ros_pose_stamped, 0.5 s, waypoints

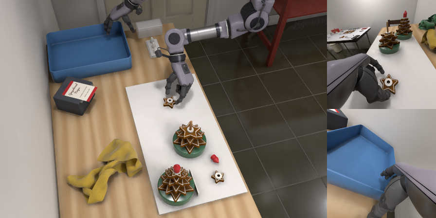R 622 41 52, 0 0 -100, 100 0 0, 96, tips 15 -12 123, 26 105 124, 5 106 125, -16 106 122, -40 102 103. L 407 437 38, 35 23 -91, 64 -77 5, 29, tips 15 -16 124, 23 -77 125, 5 -43 74, -11 -40 66, -27 -37 60. Base. Camera 486 1317 1062, -3 -62 -78, -100 5 -1
right_pose: {position: {x: 0.6216, y: 0.0411, z: 0.0524}, orientation: {x: 0.707, y: 0.707, z: 0.000, w: 0.000}}
right_gripper: {position: 0.0960}
right_thumb: {thumb_x: 0.0150, thumb_y: -0.0120, thumb_z: 0.1231}
right_index: {index_x: 0.0259, index_y: 0.1054, index_z: 0.1244}
right_middle: {middle_x: 0.0050, middle_y: 0.1063, middle_z: 0.1253}
right_ring: {ring_x: -0.0161, ring_y: 0.1062, ring_z: 0.1217}
right_little: {little_x: -0.0397, little_y: 0.1020, little_z: 0.1032}
left_pose: {position: {x: 0.4069, y: 0.4369, z: 0.0384}, orientation: {x: -0.916, y: -0.339, z: -0.208, w: 0.048}}
left_gripper: {position: 0.0291}
left_thumb: {thumb_x: 0.0147, thumb_y: -0.0160, thumb_z: 0.1243}
left_index: {index_x: 0.0232, index_y: -0.0767, index_z: 0.1255}
left_middle: {middle_x: 0.0050, middle_y: -0.0433, middle_z: 0.0744}
left_ring: {ring_x: -0.0113, ring_y: -0.0401, ring_z: 0.0663}
left_little: {little_x: -0.0270, little_y: -0.0374, little_z: 0.0597}
base: {forward: 0.0000, left: 0.0000, turn_left: 0.000}

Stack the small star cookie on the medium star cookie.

right_pose: {position: {x: 0.6212, y: 0.0410, z: 0.0522}, orientation: {x: 0.707, y: 0.707, z: 0.000, w: 0.000}}
right_ring: {ring_x: -0.0161, ring_y: 0.1062, ring_z: 0.1218}
left_pose: {position: {x: 0.4096, y: 0.4390, z: 0.0223}, orientation: {x: -0.916, y: -0.339, z: -0.209, w: 0.047}}
left_gripper: {position: 0.0172}
left_thumb: {thumb_x: 0.0147, thumb_y: -0.0240, thumb_z: 0.1244}
left_index: {index_x: 0.0218, index_y: -0.0679, index_z: 0.1255}
left_middle: {middle_x: 0.0050, middle_y: -0.0433, middle_z: 0.0745}
left_ring: {ring_x: -0.0113, ring_y: -0.0408, ring_z: 0.0659}
left_little: {little_x: -0.0271, little_y: -0.0373, little_z: 0.0592}
base: {forward: 0.0000, left: 0.0001, turn_left: 0.000}
